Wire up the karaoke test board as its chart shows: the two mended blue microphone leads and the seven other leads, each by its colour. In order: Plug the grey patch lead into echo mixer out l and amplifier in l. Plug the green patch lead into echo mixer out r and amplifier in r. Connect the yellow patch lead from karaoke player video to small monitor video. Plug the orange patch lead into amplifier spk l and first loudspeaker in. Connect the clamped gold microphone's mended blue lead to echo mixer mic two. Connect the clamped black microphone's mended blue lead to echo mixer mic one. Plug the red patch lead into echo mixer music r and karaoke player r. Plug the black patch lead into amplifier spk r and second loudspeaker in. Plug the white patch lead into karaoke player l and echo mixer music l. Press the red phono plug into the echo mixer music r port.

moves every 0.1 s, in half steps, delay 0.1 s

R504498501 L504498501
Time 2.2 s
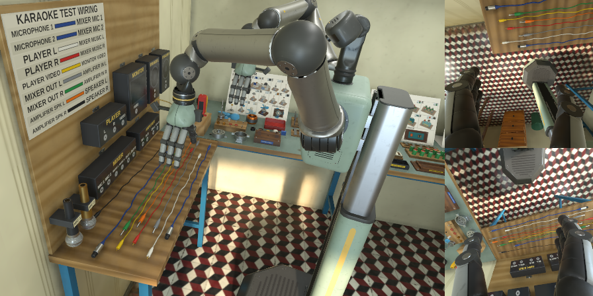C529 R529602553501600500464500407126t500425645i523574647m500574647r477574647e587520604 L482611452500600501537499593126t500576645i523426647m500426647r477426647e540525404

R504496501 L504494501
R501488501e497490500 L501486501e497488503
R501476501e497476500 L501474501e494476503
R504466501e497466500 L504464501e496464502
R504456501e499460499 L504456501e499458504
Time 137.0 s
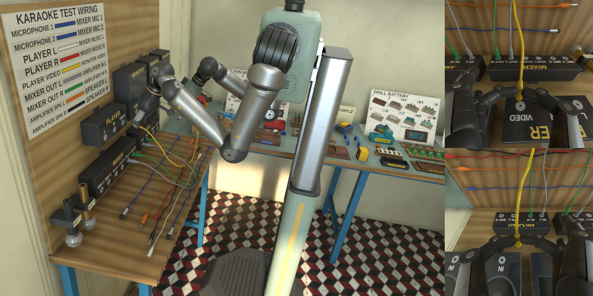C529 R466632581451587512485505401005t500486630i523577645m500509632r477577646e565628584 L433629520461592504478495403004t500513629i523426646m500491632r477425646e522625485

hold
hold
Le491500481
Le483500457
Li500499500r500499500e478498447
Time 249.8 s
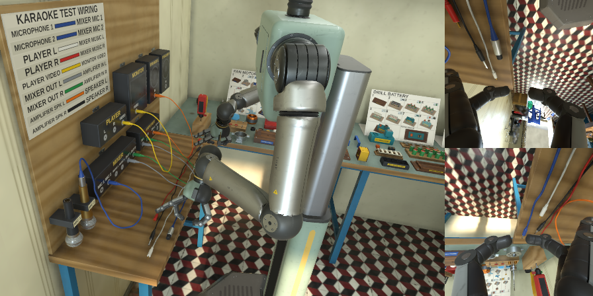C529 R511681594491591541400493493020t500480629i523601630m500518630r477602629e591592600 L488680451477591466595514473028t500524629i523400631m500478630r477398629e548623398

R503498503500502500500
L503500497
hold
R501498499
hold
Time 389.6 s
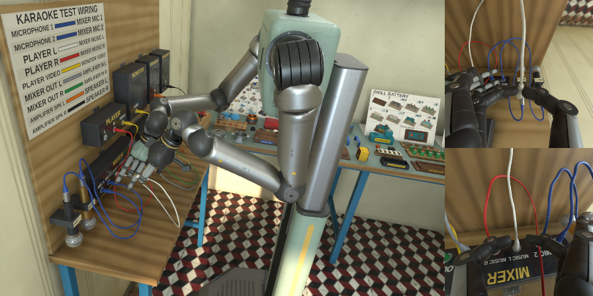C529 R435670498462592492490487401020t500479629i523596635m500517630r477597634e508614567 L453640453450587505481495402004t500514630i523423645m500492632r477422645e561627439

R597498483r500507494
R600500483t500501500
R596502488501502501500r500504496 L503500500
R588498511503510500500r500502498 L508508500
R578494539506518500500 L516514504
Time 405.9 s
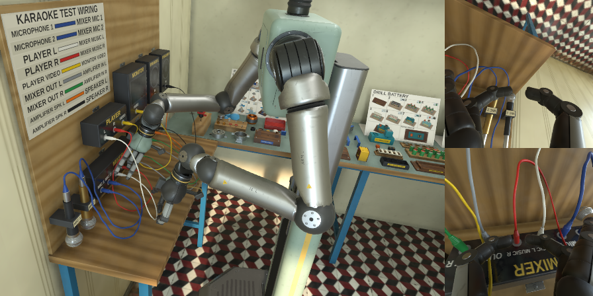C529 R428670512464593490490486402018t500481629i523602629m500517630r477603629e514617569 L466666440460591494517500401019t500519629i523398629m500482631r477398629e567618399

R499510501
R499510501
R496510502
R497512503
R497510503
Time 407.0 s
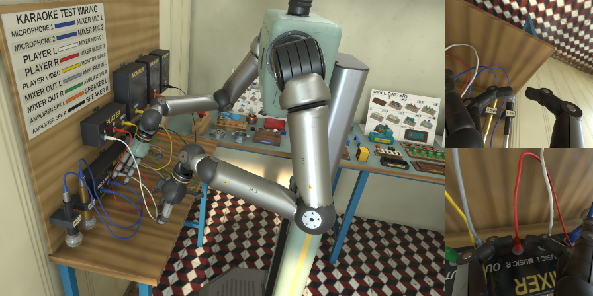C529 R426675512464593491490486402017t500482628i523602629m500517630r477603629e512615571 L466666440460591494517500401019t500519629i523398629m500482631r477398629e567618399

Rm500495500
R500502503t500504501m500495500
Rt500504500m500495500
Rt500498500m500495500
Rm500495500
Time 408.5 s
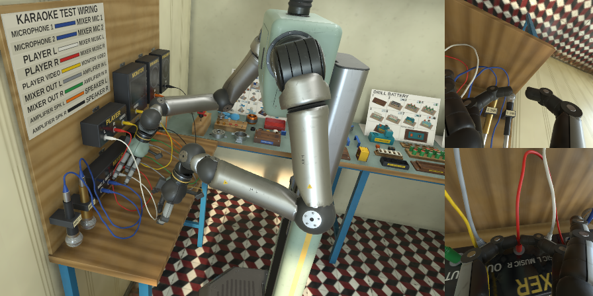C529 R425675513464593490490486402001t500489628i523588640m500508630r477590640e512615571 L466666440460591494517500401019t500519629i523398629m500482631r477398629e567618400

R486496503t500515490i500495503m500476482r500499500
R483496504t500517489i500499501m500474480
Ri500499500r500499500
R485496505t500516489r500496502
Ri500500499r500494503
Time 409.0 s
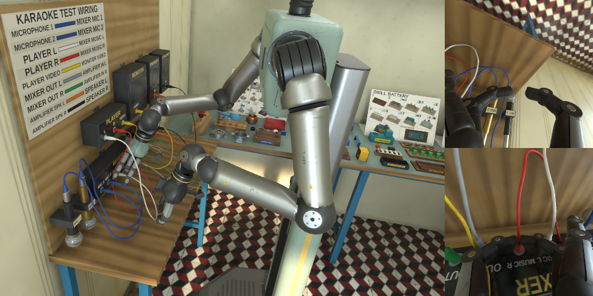C529 R425676513464593490490486401001t500490627i523585642m500508630r477587641e511615571 L466665440460591494517500401019t500519629i523398629m500482631r477398629e567618400

Ri500497501r500494503
Ri500495502r500495502
Ri500494503r500495502
hold
hold
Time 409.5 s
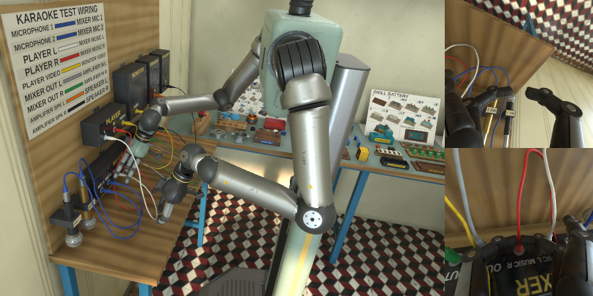C529 R425676513464593490490486401001t500490627i523579644m500508630r477579644e511615571 L466665440460591494517500401019t500519629i523398629m500482631r477398629e567618400

R487496505
R493496505t500516490
R497498503t500510493i500506497m500481487r500506497
R500498503t500500498i500515491m500496496r500514492
R500498503t500492502i500518489m500508501r500519489
Rt500491502i500516489m500510501r500515490
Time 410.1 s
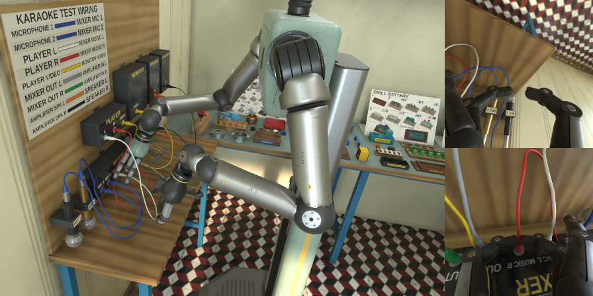C529 R425676513464593490490486402002t500489627i523584642m500508630r477584642e512615571 L466666440460591494517500401019t500519629i523398629m500482631r477398629e567618400

Rt500491502i500510492m500510501r500511492
R502498504t500492502i500507494m500505500r500507494
R502492507t500493502m500501500
R502486507t500493502i500503498m500499500
R507480504
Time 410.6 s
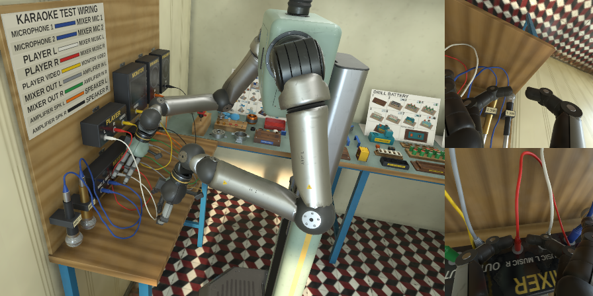C529 R425675512464593490490486402019t500482628i523601630m500518630r477602630e512615571 L466666440460591494517500401019t500519629i523398629m500482631r477398629e567618399

R513476501i500501500
R518474498t500499501
R524474498t500503500
R522478496t500504499
R517484496
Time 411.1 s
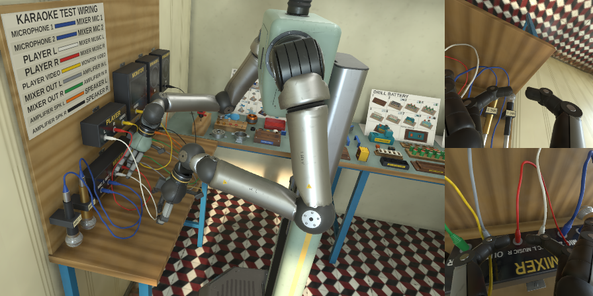C529 R429669513464593490490485402022t500477630i523603629m500518630r477602629e515617568 L466666440460591494517500401019t500519629i523398629m500482631r477398629e567618399

R510492498500500500500
hold
R501498501
hold
R504498501
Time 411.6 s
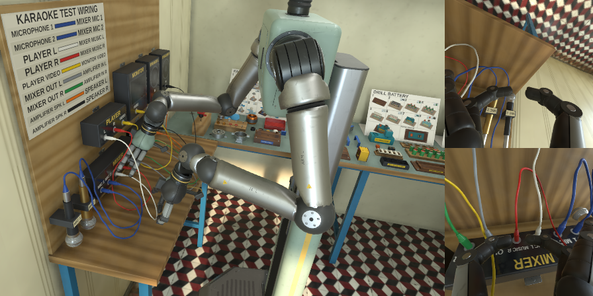C529 R430667512464593490490485402019t500480629i523603629m500518630r477602629e516618567 L466666440460591494517500401019t500519629i523398629m500482631r477398629e567618399

R514498499
R524498498
R539498496
R555498493
R569498490
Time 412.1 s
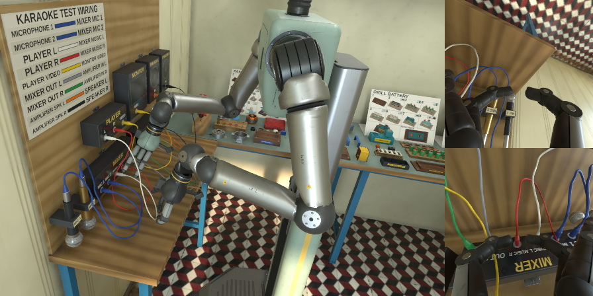C529 R437667511464593490490485402019t500481629i523603629m500518630r477602629e520620567 L466666440460591494517500401019t500519629i523398629m500482631r477398629e567618399

R580498490
R592498489e579524488
R597498489e587520494
R599498499500506500500e581512512
R597498510500512500500e572502534
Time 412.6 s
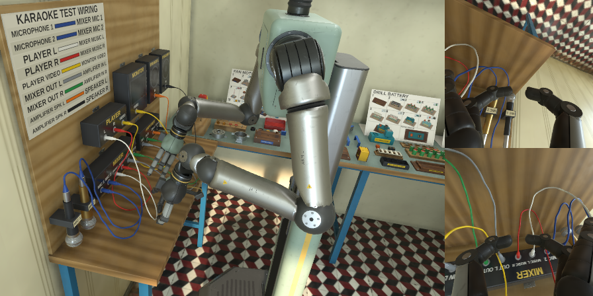C529 R461666508464593490489485402019t500481629i523603629m500518630r477602629e540626565 L466666440460591494517500401019t500519629i523398629m500482631r477398629e567618400

R590498520500514500500e563494547
R582500529500518500500e549488556
R566500528500518500500e535486554
R555500526500514500500e526486543
R539500520500510500500e515486531
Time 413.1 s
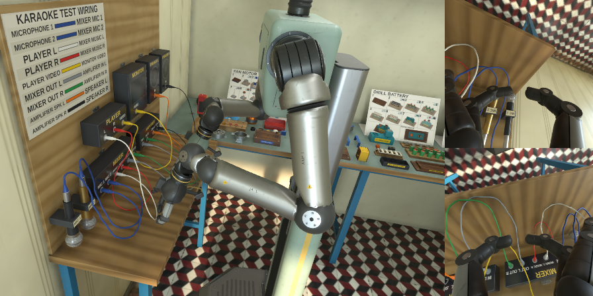C529 R482665515463593495474485404019t500481629i523603629m500518630r477602629e555624578 L466666440460591494517500401019t500519629i523398629m500482631r477398629e567619400

R526500513501508499500e511490521
R516500506e507494510
R507500501500502500500e503500503
Re501502499
hold
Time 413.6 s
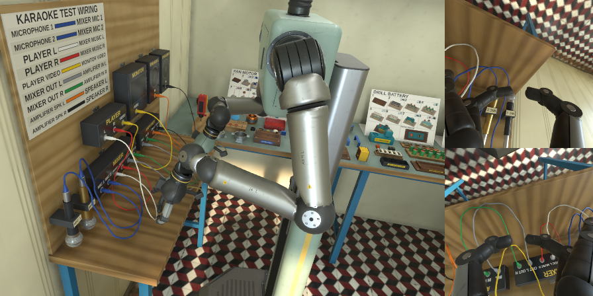C529 R487665517463593498469485406019t500481629i523603629m500518630r477602629e557622584 L466666440460591494517500401019t500519629i523398629m500482631r477398629e567618400

hold
hold
hold
hold
hold
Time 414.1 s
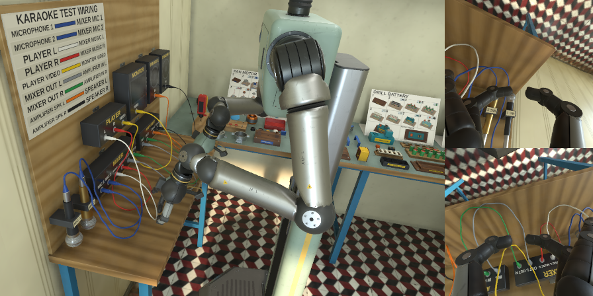C529 R487665517463593498470485406019t500481629i523603629m500518630r477602629e557622584 L466666440460591494517500401019t500519629i523398629m500482631r477398629e567619400

hold
hold
hold
hold
hold
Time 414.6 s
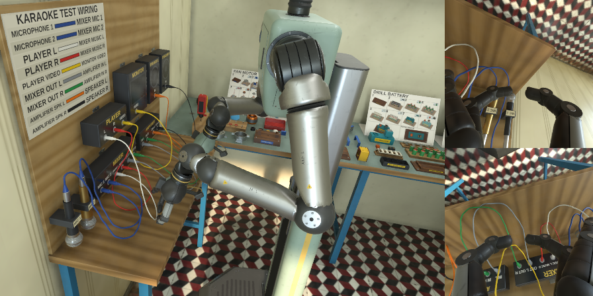C529 R487665517463593498470485406019t500481629i523603629m500518630r477602629e557622584 L466666440460591494517500401019t500519629i523398629m500482631r477398629e567619400

done
